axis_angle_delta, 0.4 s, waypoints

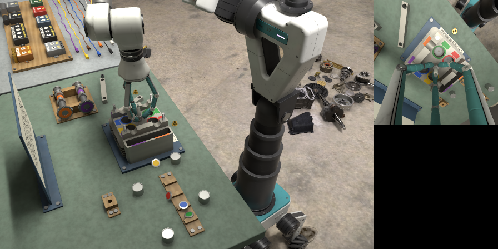R 429 -149 101, 0 0 -100, -6 100 0, 16, tips 0 -14 199, 12 7 200, -14 6 200. Camera 760 571 777, -42 -60 -68, -82 57 0

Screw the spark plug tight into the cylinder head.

position: 0.1 0.0 0.0; rotation: 0.00 0.00 1.00 62.2; gripper: 2.2; thumb: 0.0 -0.3 0.0; index: 0.3 0.1 0.0; middle: -0.1 0.2 -0.1
